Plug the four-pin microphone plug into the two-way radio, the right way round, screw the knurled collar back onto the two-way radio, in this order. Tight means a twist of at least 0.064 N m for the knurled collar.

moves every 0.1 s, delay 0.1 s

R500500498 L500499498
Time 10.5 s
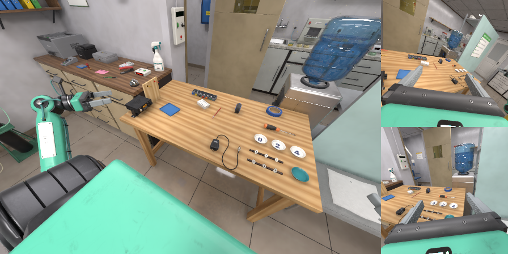C545 R633589274515507599598491485110e567657211 L411580376589507545545478413110e383632280 E531546

R500497498 L500496498
R500490499e500491501 L501489499e500491500
R501482499e500482501 L501481499e500482500
R501475499e502477501 L501475498e500477501
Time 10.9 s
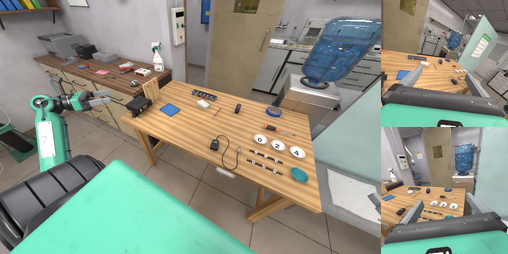C545 R633588274515507599598490485110e568658211 L411579376589507545545478413110e383633280 E531546

R500474498e505478501 L500473498e499477502
R500476498e503479501 L500475498e499478501
R501479498e500480500 L500479499e500480500
R501480499e498479500 L500480499e501480499
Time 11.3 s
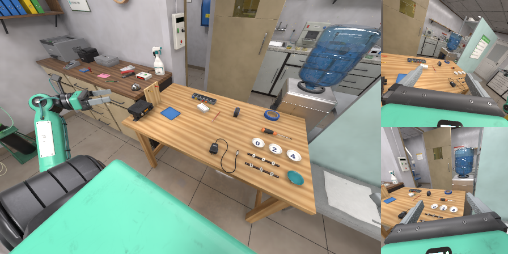C545 R633587274515508599598490485110e569658212 L411578376589507545545478413110e383632280 E531546

R500485499e492480498 L501484498e502481498
R500493498e493488499 L501491498
Re497497500
hold
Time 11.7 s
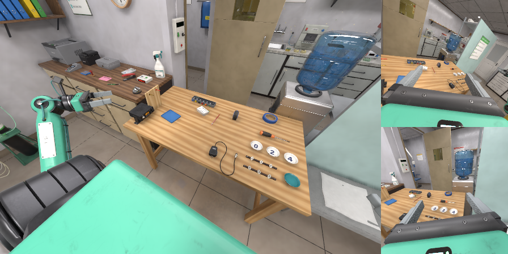C545 R633589274515507599598490485110e567657211 L411580376589507545545478413110e383632280 E531546

hold
hold
hold
B502503501
B504510502
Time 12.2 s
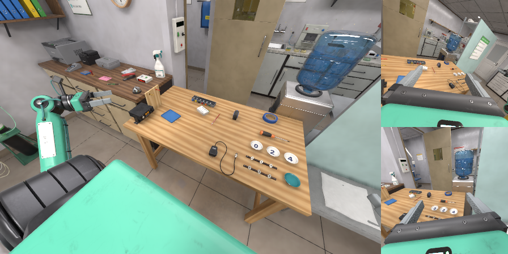C545 R633589274515507599598490485110e567657211 L411580376589507545545478413110e383632280 E531546

B507517504
B510524505
B513530507
B516537508
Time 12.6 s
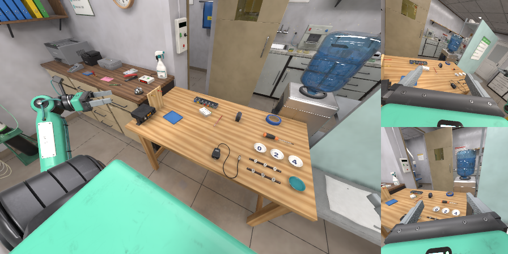C545 R633589274515507599598491485110e566657212 L411580376589507545545478413110e383632280 E531546

R499499500 B519543510
B521548511
B522553512
B524557512
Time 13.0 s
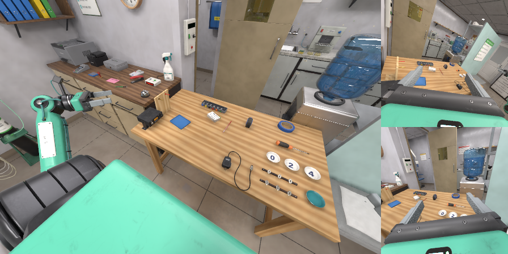C545 R633589274515507599598491485110e566657212 L411580376589507545545478413110e383632280 E531546

B526561513
B527564514
B527566515
B528567515
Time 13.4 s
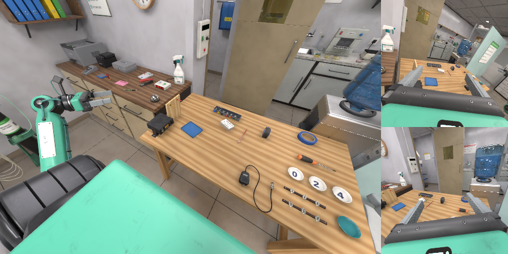C545 R633589274515507599598491485110e566657212 L411580376589507545545478413110e383632280 E531546

B529569516
B529568515
B528566515
B527564515
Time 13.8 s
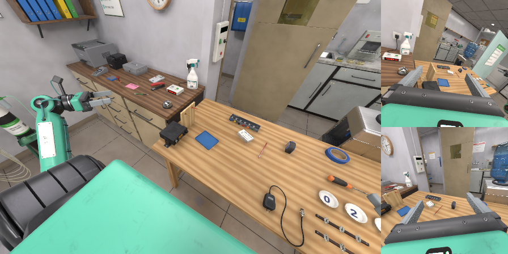C545 R633589274515508599598490485110e567657211 L411580376589507545545478413110e383631279 E531546

B526562514
B525560513
B523555512
B522551512
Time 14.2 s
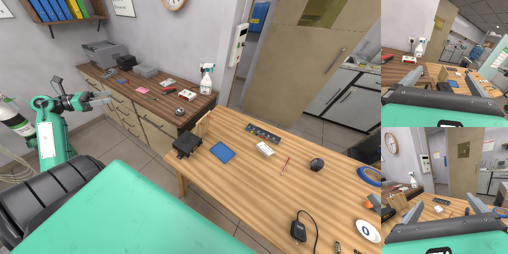C545 R633589273515507599598490485110e567657211 L411580376589507545545478413110e383631279 E531546

B520545510
B517540509
B514534508
B511527506
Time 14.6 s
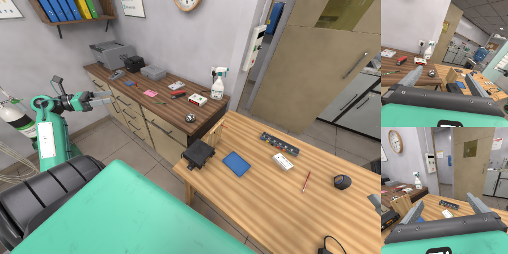C546 R633589273515508599598490485110e567657211 L411580375589507544545478413110e383631279 E531546

B509520504
B506513503
B503506502
hold
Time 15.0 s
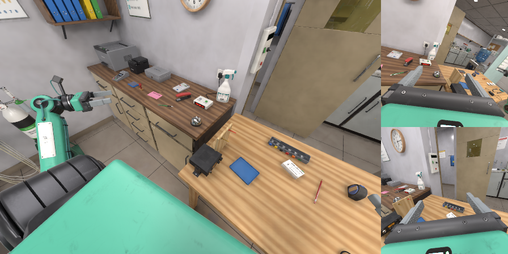C546 R633589273516508599598490485110e568657211 L411580375589507544545478413110e384631279 E531546

hold
hold
hold
hold
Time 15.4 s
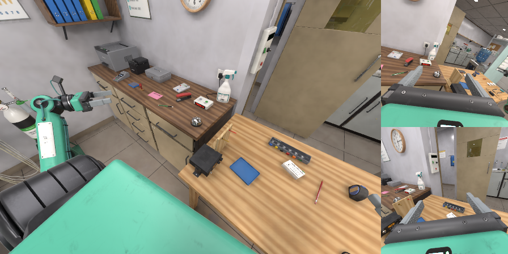C545 R633589274515507599598491485110e567657212 L411580376589507545545478413110e383632280 E531546

E487502
E460505
E426510
R501500498 E394514
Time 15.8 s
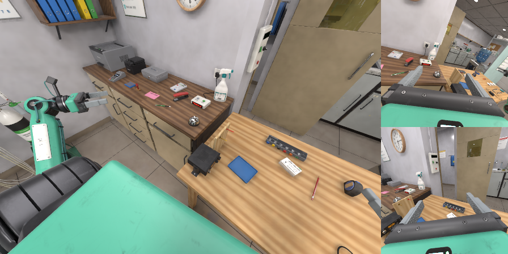C546 R631588280511507599599490490110e568657215 L404580371587507549549478416110e381631274 E528546

E373517
E366518
E376517
E402514
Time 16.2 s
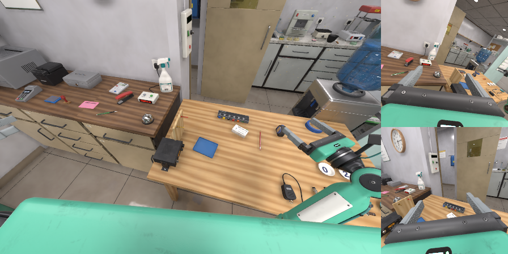C549 R592587336463507593592490537110e567656248 L349579311554507584583478448110e374630214 E500550

E439509
hold
hold
hold
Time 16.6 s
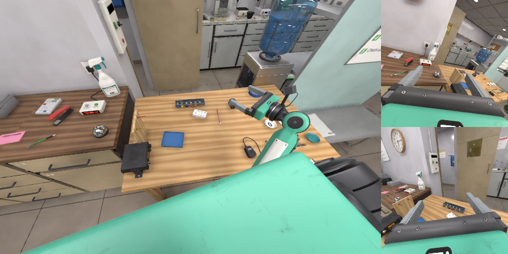C552 R552586361435507575575490566110e557655270 L331578256523507597595478479110e386629173 E481553

hold
hold
hold
R505506498498501499460
R508513497495502498460
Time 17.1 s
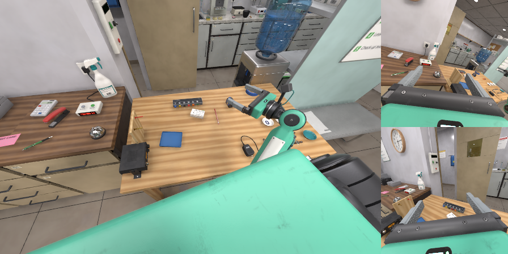C552 R550586361434508575574491567110e556655271 L330578254522507597595478480110e387629172 E480553

R511520495493503497462
R513524495492504496500
R516530494489504495500
R518535493487505494500
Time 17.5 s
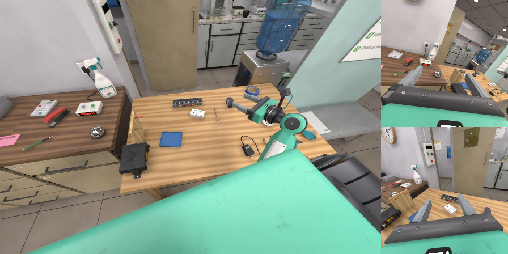C552 R555596360438519576577494564068e559655265 L330578254522507597595478480110e387629172 E480553

R520540492486506493500
R521542491486506492500
R522542491485506492500
R522542491485506493500
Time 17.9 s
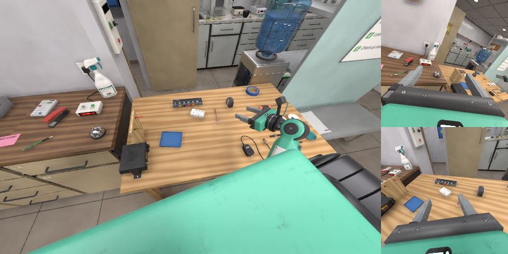C552 R563613356448541575581498558068e563656256 L330578254522507597595478480110e387629172 E480553

R522542490485506493500
R522542490485506492500
R522541490485506492500
R523542489485507493500
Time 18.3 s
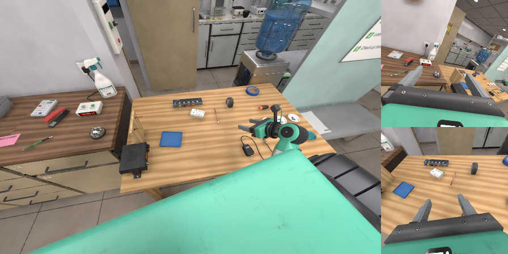C552 R572631353460562568586501551068e567655248 L330578254522507597595478480110e387629172 E480553

R523542489485507493500
R522541489485506493500
R521539489485506492500
R520537490486506493500
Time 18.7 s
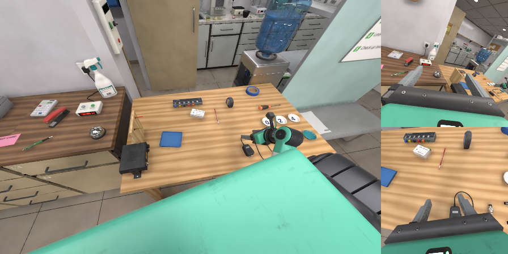C552 R580648348473579555591502542068e570654243 L330578254522507597595478480110e387629172 E480553

R518532491488505494500
R514526492491504495500
R511520494493503496500
R509516495494502497500
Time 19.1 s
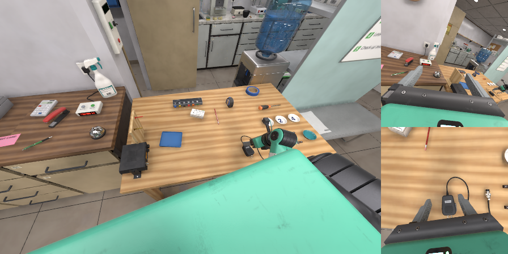C552 R587661345483588543593500536068e572654241 L330578254522507597595478480110e387629172 E480553

R506508497
hold
hold
R501500500
R501501500500501500497
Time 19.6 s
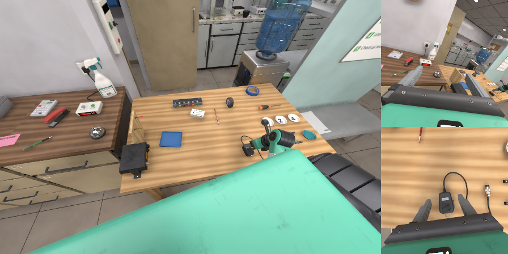C552 R589665344485590540594500535068e572653240 L330578254522507597595478480110e387629172 E480553

R501507501
R500513503500502500497e498500497
R500520504
R500523503500502500500
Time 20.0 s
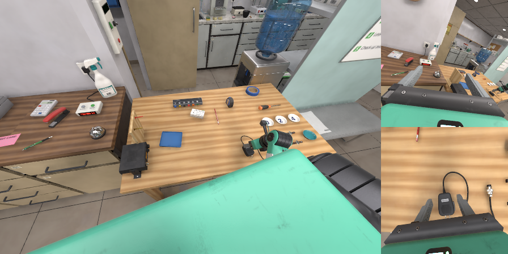C552 R588668345486591540595500533062e572653240 L330578254522507597595478480110e387629172 E480553

R500524502
R500522502500502500500
R501517501
R501511500
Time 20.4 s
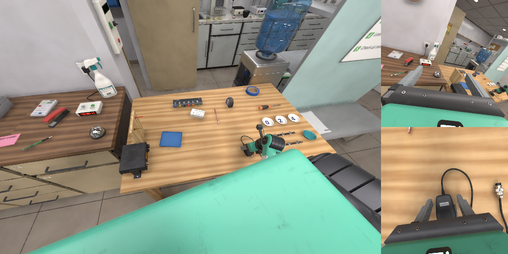C552 R588678346488591540595500530062e568654238 L330577254522507597595478480110e387629172 E480553

hold
R501501500
R501500500
R501500500500500501497
hold
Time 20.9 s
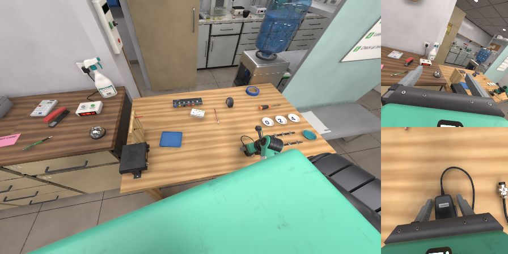C552 R588680346488591540595500530062e567654238 L330577254522507597595478480110e387629172 E480553

R501500500500500500497
hold
R501500499500500500497
hold
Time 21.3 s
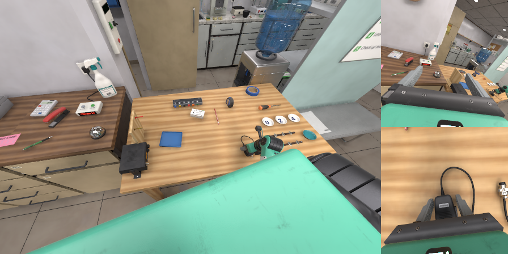C552 R588680346487591540595500530057e567654238 L330577254522507597595478480110e387629172 E480553

R501500499500500500497
hold
R501499500500500500497
hold
